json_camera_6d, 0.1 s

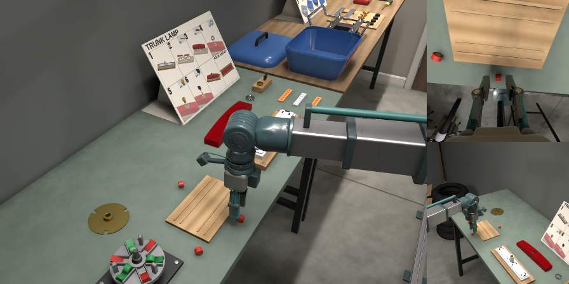R 60 160 906, 0 81 59, 39 -55 74, 32. Base. Camera 721, 0 -80 -60
{"arm": {"position": [0.060, 0.160, 0.906], "rotation": [-0.920, -0.232, 0.317, 0.393, -0.545, 0.740], "gripper": 0.032}, "base": [0.000, 0.000, 0.000]}

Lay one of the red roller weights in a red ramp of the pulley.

{"arm": {"position": [0.060, 0.165, 0.910], "rotation": [-0.920, -0.232, 0.316, 0.393, -0.545, 0.741], "gripper": 0.032}, "base": [0.000, 0.000, 0.000]}
